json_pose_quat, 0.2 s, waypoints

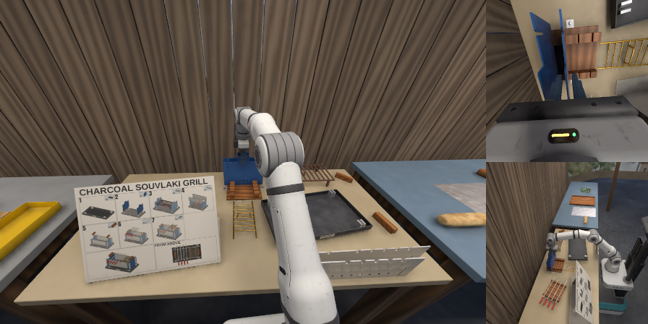R 697 79 169, -1 0 -100, -100 5 1, 19. Base. Camera 13 142 597, 84 -8 -54, -9 -100 0
{"arm": {"position": [0.697, 0.079, 0.169], "rotation": [0.003, 0.689, -0.725, -0.005], "gripper": 0.019}, "base": [0.000, 0.000, 0.000]}

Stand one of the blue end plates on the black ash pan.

{"arm": {"position": [0.697, 0.079, 0.167], "rotation": [0.002, 0.689, -0.725, -0.004], "gripper": 0.000}, "base": [0.001, 0.000, 0.000]}
